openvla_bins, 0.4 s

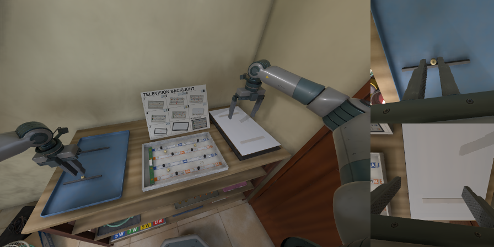R 327 -46 718, 0 75 66, 99 -9 10, 128. L -506 230 586, 0 75 66, 97 -17 19, 23. Base. Camera 611, 0 -75 -66

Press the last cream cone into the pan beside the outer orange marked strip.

128 128 128 128 128 128 255 129 144 142 128 128 128 45 128 128 128
